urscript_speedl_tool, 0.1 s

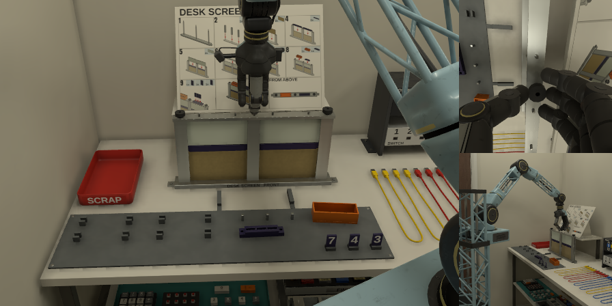R 60 504 1098, -1 99 11, -3 -11 99, 22, tips 0 -21 175, 30 15 176, 0 25 179, -30 16 177. Base. Camera 761, -1 52 86, 100 1 0

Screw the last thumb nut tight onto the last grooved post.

speedl(in_tool([0.000, -0.008, 0.019, 0.00, 0.00, 0.00]), a=5)
rq_move(242)
set_thumb([0.000, 0.000, 0.000])
set_index([0.000, 0.000, 0.000])
set_middle([0.000, 0.000, 0.000])
set_ring([0.000, 0.000, 0.000])
set_base([0.000, 0.000, 0.00])
